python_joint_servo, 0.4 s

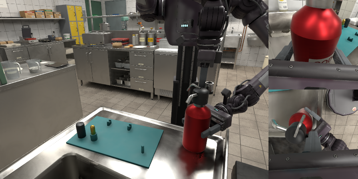R joints 112 5 -113 91 -68 22 94, 460 27 1093, 0 0 -100, -99 14 0, 0. L joints 19 41 -66 93 9 10 -141, 511 12 947, 63 -76 -17, -77 -64 0, 84. Torso joints 856. Base. Camera 1043 -62 1299, -89 -24 -38, -25 97 -3
right.servo_j([1.961, 0.082, -1.978, 1.588, -1.193, 0.376, 1.636])
right.gripper.move(0.000)
left.servo_j([0.337, 0.723, -1.150, 1.619, 0.163, 0.179, -2.467])
left.gripper.move(0.084)
torso.move(0.856)
base.move(0.000, 0.000, 0.000)

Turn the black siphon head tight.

right.servo_j([1.939, -0.092, -2.040, 1.285, -1.183, 0.486, 1.522])
right.gripper.move(0.001)
left.servo_j([0.338, 0.721, -1.150, 1.620, 0.163, 0.174, -2.469])
left.gripper.move(0.060)
